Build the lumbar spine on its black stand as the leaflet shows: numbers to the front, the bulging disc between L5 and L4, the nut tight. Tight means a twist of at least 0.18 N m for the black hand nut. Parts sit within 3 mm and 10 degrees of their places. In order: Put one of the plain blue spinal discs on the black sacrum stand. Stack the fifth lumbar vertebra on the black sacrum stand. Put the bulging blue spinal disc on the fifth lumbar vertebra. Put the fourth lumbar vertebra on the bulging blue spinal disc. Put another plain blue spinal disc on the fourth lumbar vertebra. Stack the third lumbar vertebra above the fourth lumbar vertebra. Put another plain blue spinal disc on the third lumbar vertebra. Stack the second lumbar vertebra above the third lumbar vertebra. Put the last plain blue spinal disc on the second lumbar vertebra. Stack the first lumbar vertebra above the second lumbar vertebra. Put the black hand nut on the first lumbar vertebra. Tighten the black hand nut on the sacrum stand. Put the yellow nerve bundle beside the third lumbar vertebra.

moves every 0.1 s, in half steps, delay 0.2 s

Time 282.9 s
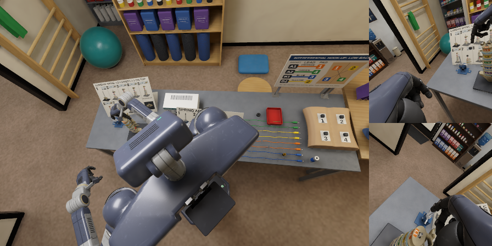C566 R360754373498600498401498510071t515492624i520602625m505555609r490540566l479539559e447726329 L342741285508595530567517428030t515484624i515422625m507457574r490460566l479461559e389696179

Rm501510500
Rm500507500
Rt500499500
R509494503t500511502i500493501m500493500e497498494
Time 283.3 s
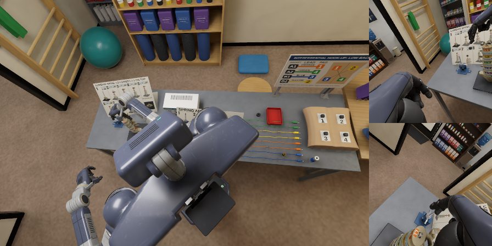C566 R360754373498600498401498510096t515489623i523605625m506603625r490540566l479539559e447726329 L342741285508595530567517428030t515484624i515422625m507457574r490460566l479461559e389696179

R524482510500504500500t500517502i500488501m500488500
R546472521500508500500m500488500
R575476536500510500500t500509500i501495499m500488500
R593484547500514500500t500509499i501493499m500488500
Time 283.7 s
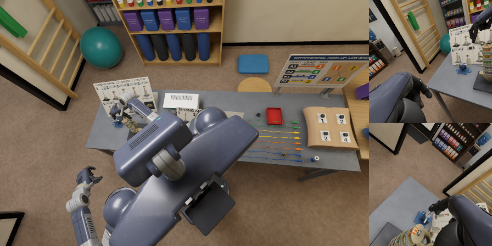C566 R362753374497600498401498511085t515498625i523597627m506599625r490540566l479539559e447726329 L342741285508595530567517428030t515484624i515422625m507457574r490460566l479461559e389696179

R598490551500516500500t500511500i500491500m500488500
R597492549500516498500t500510500i500491500m500489500
R597494549500514498500t500503500i500490500m500495500
R599496548500514498500t500502500i500497500m500496500e524514508
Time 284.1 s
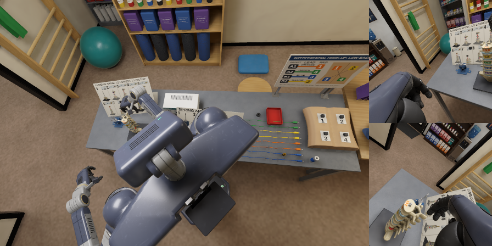C566 R380749383497600499402497521058t515511625i524586626m506583625r490540566l479539559e454732329 L343741285508595530567517428030t515484624i515422625m507457574r490460566l479461559e389696179

R599498548500514498500t500498500m500499500e522512509
R597500549500516498500t500504499i500498499m500496499e522510512
R598500551500516498500t500501500m500499500e521508517
R598500551500514498500t500504499m500498499e519506519
